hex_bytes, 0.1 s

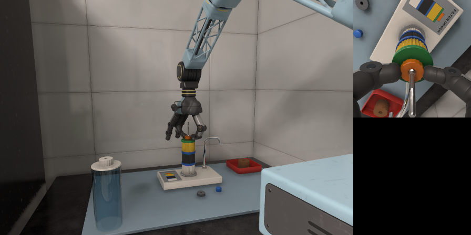R 49 218 958, -1 100 0, -72 0 70, 26, tips 0 -26 157, 30 95 176, 0 24 160, -30 94 176. Camera 415, 0 13 99, 100 1 0

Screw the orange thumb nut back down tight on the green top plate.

800800800800800800D3D8007F080B800800800800800800800800800
